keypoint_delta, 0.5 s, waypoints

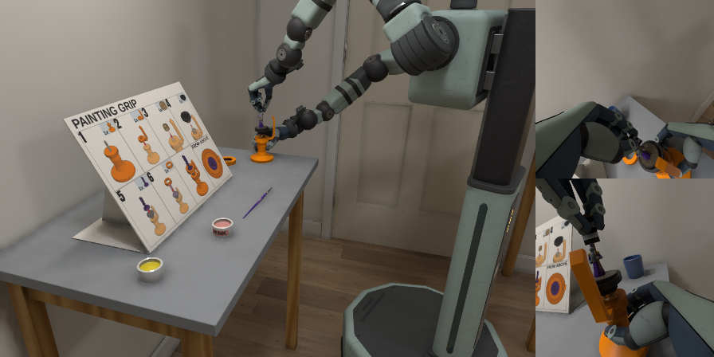R -16 416 1222, -34 41 -84, -93 -4 36, 25, tips 14 21 105, 18 59 105, 4 57 105, -9 56 102. L -18 291 1223, 3 99 16, 90 4 -43, 0, tips 12 -33 104, 20 -45 105, 5 -41 105, -8 -36 47. Base. Camera 1258, 0 40 92, 100 0 0

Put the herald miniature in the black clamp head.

R500505500488501505517503494t500514497i500492498m500496499r498500500 L510502495488500506488498506t499493497i499503499m500504498r500500500 B500500500
